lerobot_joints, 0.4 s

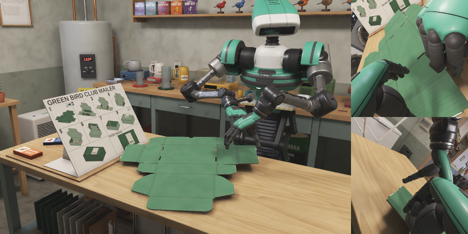R joints 47 35 -59 112 30 -45 28, 510 34 93, 29 27 -92, 68 62 39, 0, tips 21 44 80, 17 52 126, 6 44 74, -10 40 66, -22 38 60. L joints 60 17 -38 70 62 -79 -37, 602 66 91, -1 5 -100, -41 91 5, 96, tips 15 12 123, 21 -106 124, 4 -106 126, -13 -107 122, -28 -104 102. Torso joints 265. Base. Camera 1692 424 522, -82 -50 -28, -52 85 0
{"right_j1.pos": 47.5, "right_j2.pos": 35.4, "right_j3.pos": -59.4, "right_j4.pos": 111.7, "right_j5.pos": 29.8, "right_j6.pos": -45.2, "right_j7.pos": 27.7, "right_grip.pos": 0, "right_thumb_x.pos": 20.7, "right_thumb_y.pos": 43.9, "right_thumb_z.pos": 80.4, "right_index_x.pos": 16.6, "right_index_y.pos": 51.5, "right_index_z.pos": 125.6, "right_middle_x.pos": 6.2, "right_middle_y.pos": 43.8, "right_middle_z.pos": 74.5, "right_ring_x.pos": -9.7, "right_ring_y.pos": 40.0, "right_ring_z.pos": 66.4, "right_little_x.pos": -22.1, "right_little_y.pos": 38.3, "right_little_z.pos": 60.2, "left_j1.pos": 59.6, "left_j2.pos": 17.4, "left_j3.pos": -38.0, "left_j4.pos": 69.6, "left_j5.pos": 62.0, "left_j6.pos": -79.3, "left_j7.pos": -37.2, "left_grip.pos": 100, "left_thumb_x.pos": 15.0, "left_thumb_y.pos": 12.0, "left_thumb_z.pos": 123.1, "left_index_x.pos": 21.1, "left_index_y.pos": -105.7, "left_index_z.pos": 124.2, "left_middle_x.pos": 3.7, "left_middle_y.pos": -106.0, "left_middle_z.pos": 125.7, "left_ring_x.pos": -12.6, "left_ring_y.pos": -106.9, "left_ring_z.pos": 121.5, "left_little_x.pos": -28.1, "left_little_y.pos": -104.4, "left_little_z.pos": 102.2, "t1.pos": 265.1, "forward.pos": 0.0, "left.pos": 0.0, "turn_left.pos": 0.0}

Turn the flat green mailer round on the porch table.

{"right_j1.pos": 48.3, "right_j2.pos": 52.2, "right_j3.pos": -57.2, "right_j4.pos": 115.1, "right_j5.pos": 43.4, "right_j6.pos": -35.7, "right_j7.pos": 22.1, "right_grip.pos": 0, "right_thumb_x.pos": 20.7, "right_thumb_y.pos": 44.0, "right_thumb_z.pos": 80.5, "right_index_x.pos": 16.6, "right_index_y.pos": 49.5, "right_index_z.pos": 124.6, "right_middle_x.pos": 5.9, "right_middle_y.pos": 43.1, "right_middle_z.pos": 74.2, "right_ring_x.pos": -9.6, "right_ring_y.pos": 40.0, "right_ring_z.pos": 66.3, "right_little_x.pos": -22.4, "right_little_y.pos": 38.4, "right_little_z.pos": 60.6, "left_j1.pos": 60.9, "left_j2.pos": 16.8, "left_j3.pos": -36.5, "left_j4.pos": 67.2, "left_j5.pos": 61.0, "left_j6.pos": -76.6, "left_j7.pos": -34.8, "left_grip.pos": 100, "left_thumb_x.pos": 15.0, "left_thumb_y.pos": 12.0, "left_thumb_z.pos": 123.1, "left_index_x.pos": 21.1, "left_index_y.pos": -105.7, "left_index_z.pos": 124.2, "left_middle_x.pos": 4.1, "left_middle_y.pos": -106.1, "left_middle_z.pos": 125.0, "left_ring_x.pos": -12.6, "left_ring_y.pos": -106.9, "left_ring_z.pos": 121.5, "left_little_x.pos": -28.2, "left_little_y.pos": -104.4, "left_little_z.pos": 102.2, "t1.pos": 264.8, "forward.pos": 0.2, "left.pos": 0.0, "turn_left.pos": 0.0}
